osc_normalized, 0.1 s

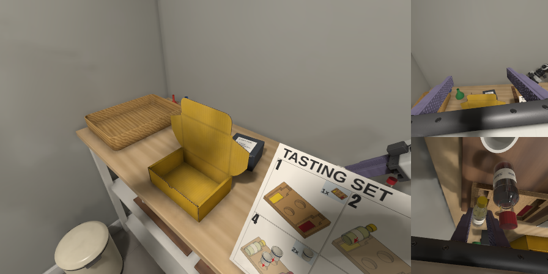R 607 -452 63, 43 48 -77, -75 66 0, 32. L 453 138 592, 77 -57 -27, -59 -81 3, 128. Base. Camera 159 1 500, 83 1 -56, 1 -100 0

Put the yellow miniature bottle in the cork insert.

[0.000, 0.000, -0.037, 0.000, 0.000, 0.000, 0.59, 0.000, 0.000, 0.000, 0.000, 0.000, 0.000, -1.00, 0.000, 0.000, 0.000]
